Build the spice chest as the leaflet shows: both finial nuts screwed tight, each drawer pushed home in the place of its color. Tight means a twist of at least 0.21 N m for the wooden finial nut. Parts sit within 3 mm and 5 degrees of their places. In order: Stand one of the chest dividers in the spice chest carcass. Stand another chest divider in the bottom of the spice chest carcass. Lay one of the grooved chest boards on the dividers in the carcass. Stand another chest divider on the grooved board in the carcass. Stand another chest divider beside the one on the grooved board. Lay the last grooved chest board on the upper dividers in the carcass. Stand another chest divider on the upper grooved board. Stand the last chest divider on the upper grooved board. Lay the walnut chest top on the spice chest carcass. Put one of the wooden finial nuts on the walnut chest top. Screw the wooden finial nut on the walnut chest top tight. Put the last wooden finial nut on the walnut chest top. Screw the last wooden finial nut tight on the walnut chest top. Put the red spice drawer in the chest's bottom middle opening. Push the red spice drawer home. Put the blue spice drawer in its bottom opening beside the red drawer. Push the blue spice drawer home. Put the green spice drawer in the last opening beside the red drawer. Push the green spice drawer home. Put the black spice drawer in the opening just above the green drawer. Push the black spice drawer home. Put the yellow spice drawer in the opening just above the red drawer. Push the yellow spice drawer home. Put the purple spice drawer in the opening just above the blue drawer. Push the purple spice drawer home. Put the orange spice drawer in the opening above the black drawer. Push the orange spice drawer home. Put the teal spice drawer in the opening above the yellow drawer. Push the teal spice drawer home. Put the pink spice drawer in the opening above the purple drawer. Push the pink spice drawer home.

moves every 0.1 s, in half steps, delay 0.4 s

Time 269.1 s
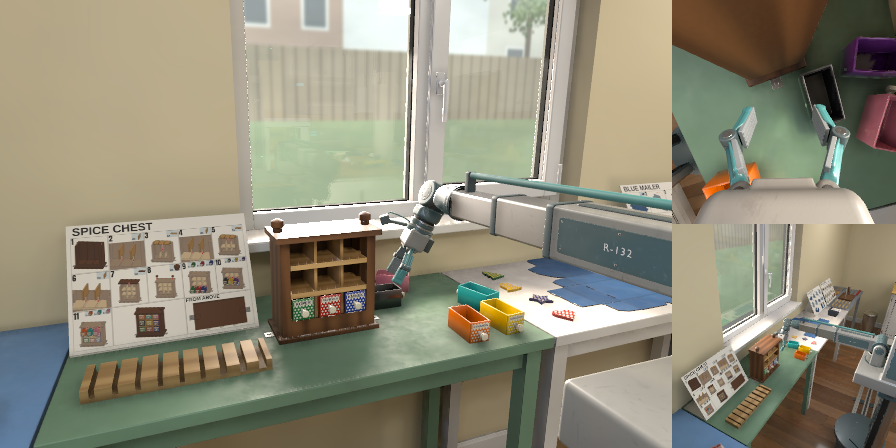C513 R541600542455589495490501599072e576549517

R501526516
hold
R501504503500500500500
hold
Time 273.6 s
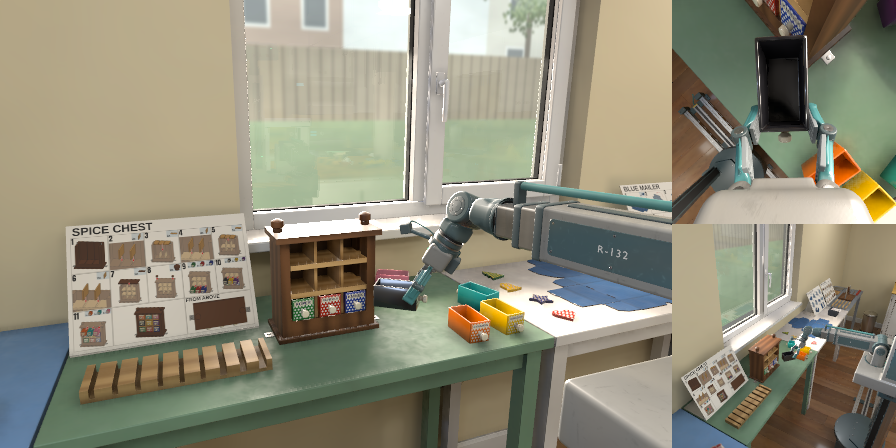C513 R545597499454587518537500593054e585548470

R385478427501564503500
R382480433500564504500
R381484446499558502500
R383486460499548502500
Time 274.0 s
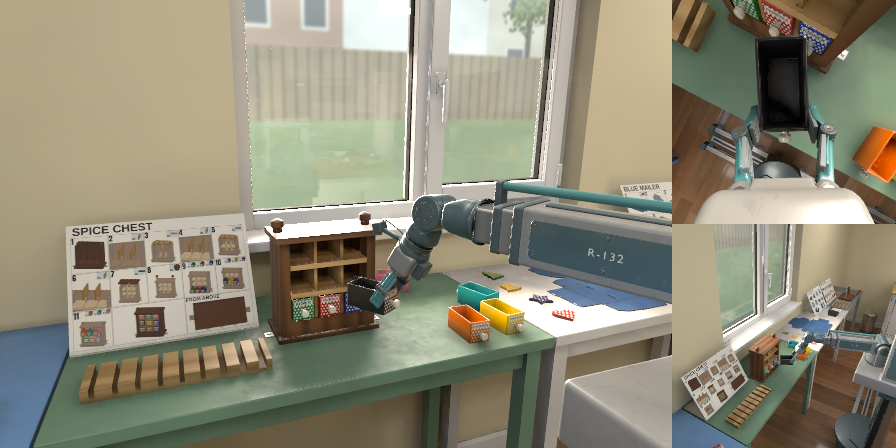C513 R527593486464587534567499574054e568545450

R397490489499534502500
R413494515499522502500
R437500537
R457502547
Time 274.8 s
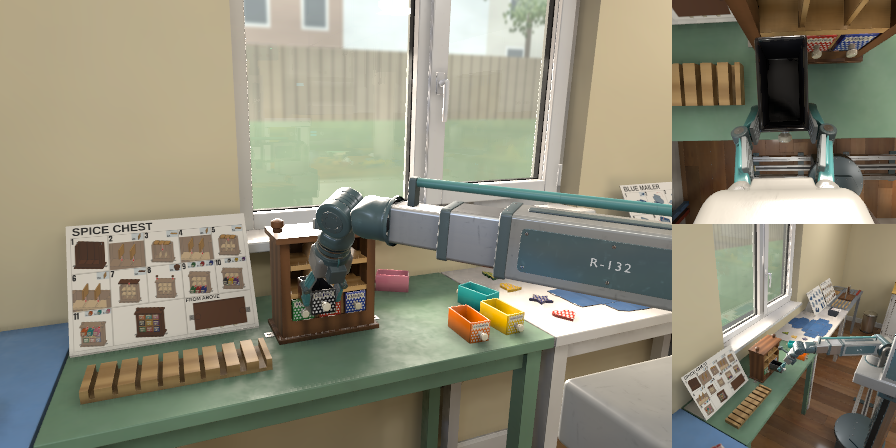C513 R494590477482587546594500535054e527541437

hold
hold
hold
R496500512501502498500
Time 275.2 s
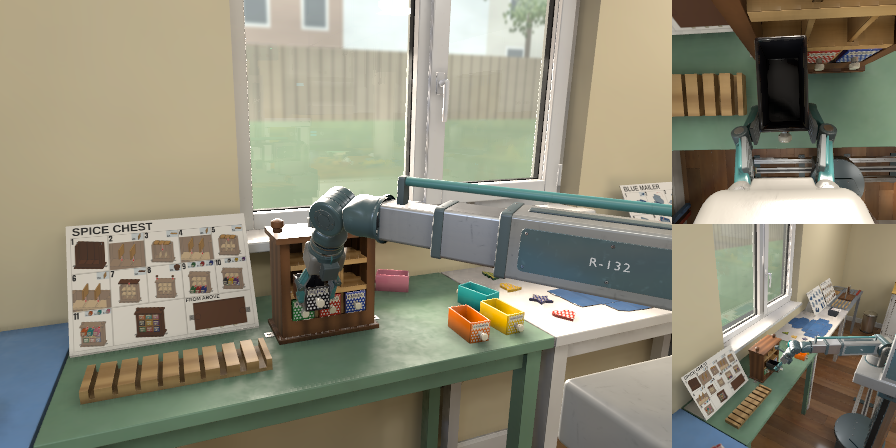C513 R492590482482587546594501535054e524541442

R491500522
R487500534
R484498539
R482498551
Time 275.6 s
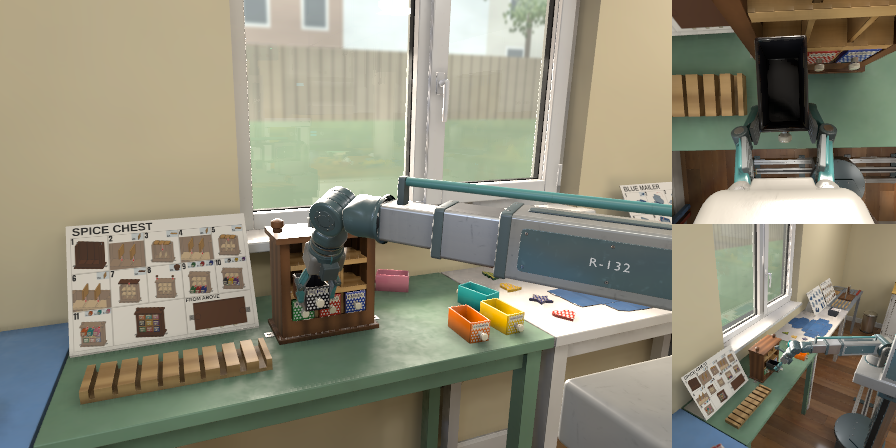C513 R492590482482587547594501535054e524541442

R478498563
R474500570
R476502567
R483502545
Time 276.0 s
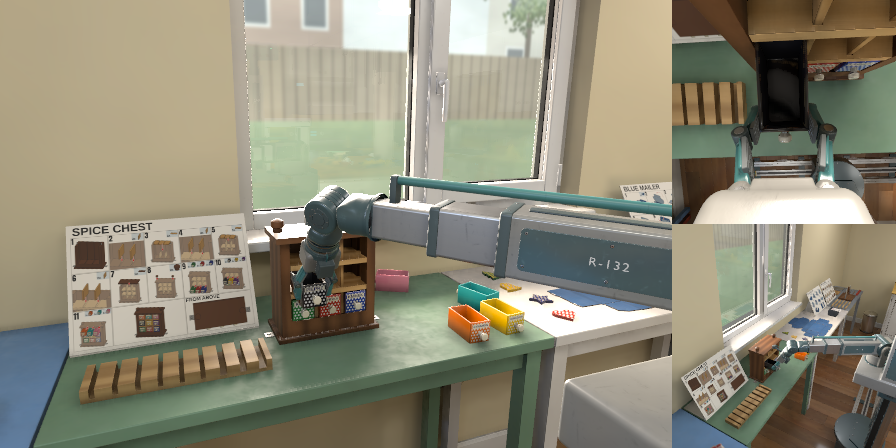C513 R490590487483587547594500534054e521542446

R491500525502500501500
hold
hold
hold
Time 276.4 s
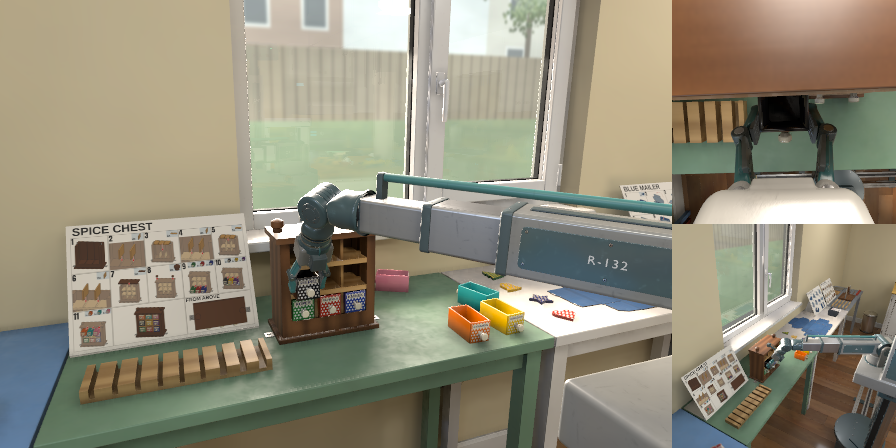C513 R486590498483587547594500534054e517541456

R500500500500500500513
hold
hold
hold
hold
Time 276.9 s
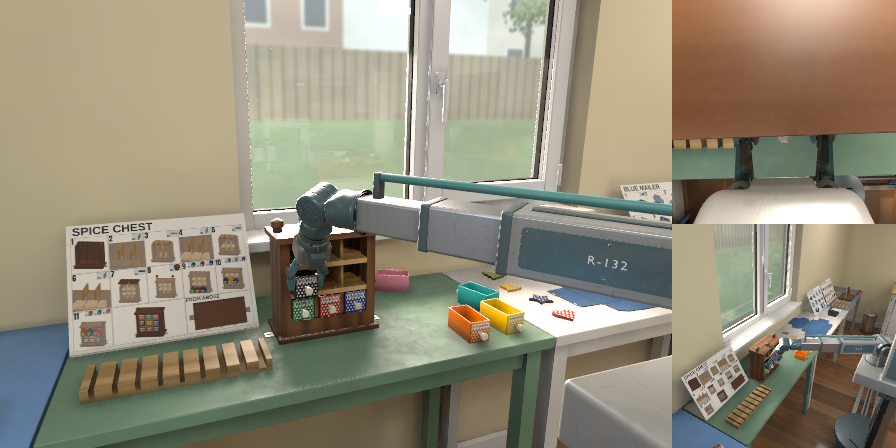C513 R485590500483587547594500534054e516542458

hold
R503500490502500501500
R510500473506500501500
R515500458512500504500
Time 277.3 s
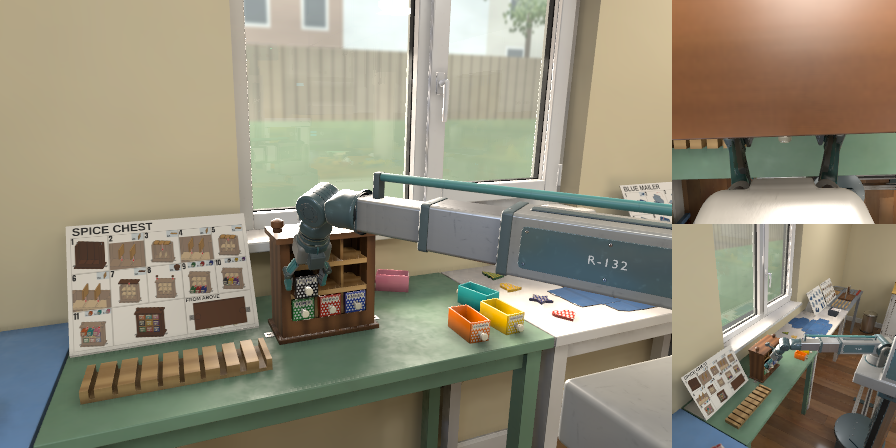C513 R485590500483587547594500534067e516542458

R520500449513500505500
R517502455513500505500
R511506470
R506506485
R503506495
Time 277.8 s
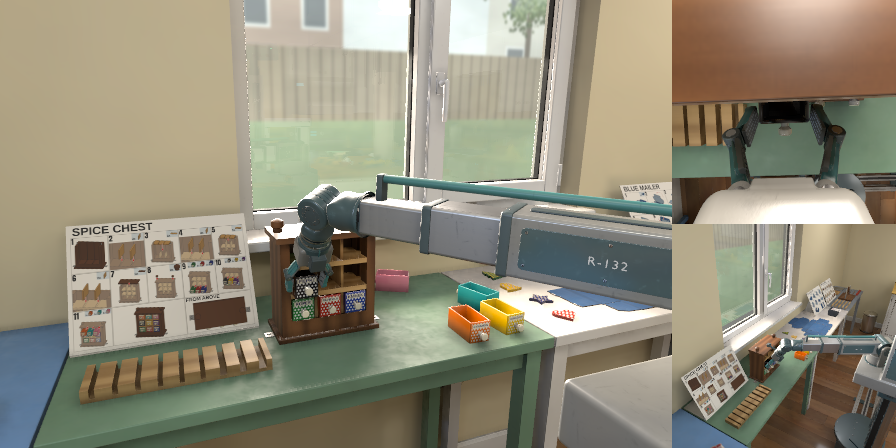C513 R486590496482585549594500534067e517542454

hold
hold
R500500500500500500462
hold
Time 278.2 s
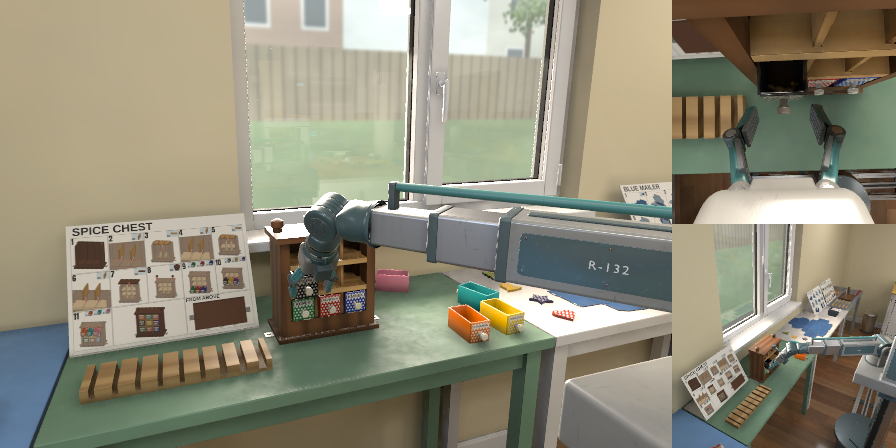C513 R489591491481582554594499534067e521545446

hold
hold
hold
hold
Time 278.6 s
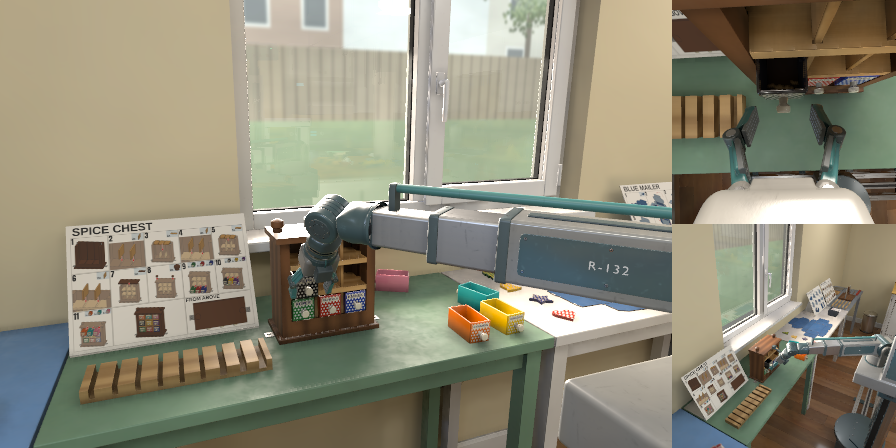C513 R489591490481582554594499534066e521545446

hold
hold
R496500507
R492500519
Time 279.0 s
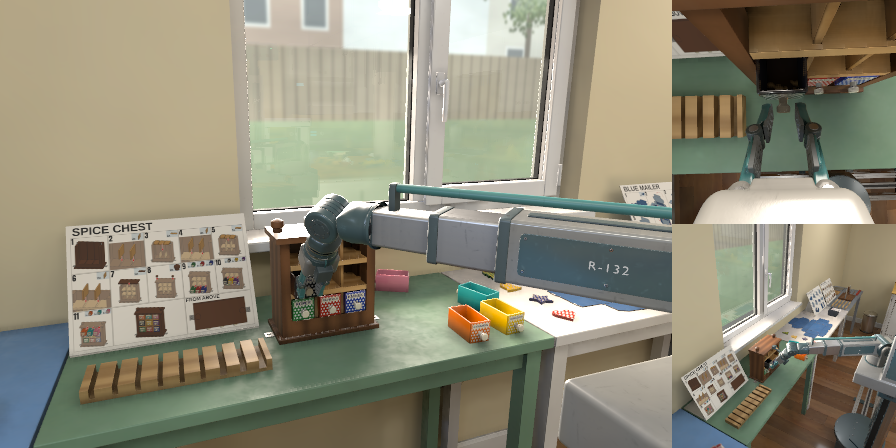C513 R489591490481582554594499534029e521545446

R488500532
R486500540
R485500542
R487500538
R488500532
R491500525
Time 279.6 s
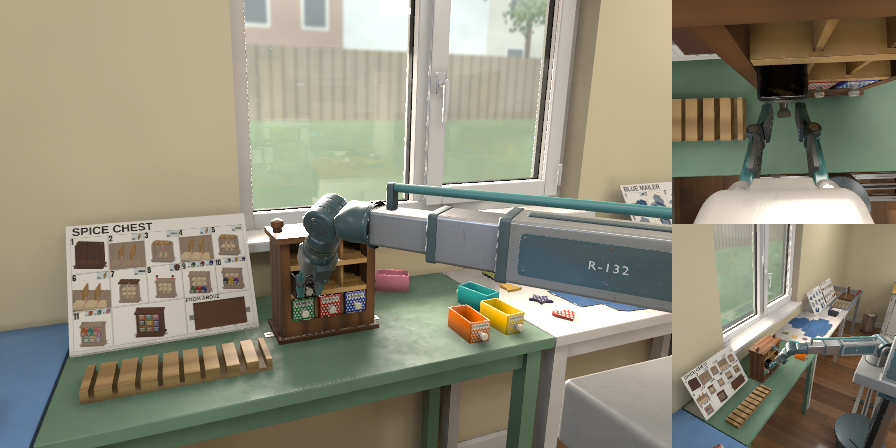C513 R488591493481582554594499534029e520545448

R493500517
R497500510
hold
hold
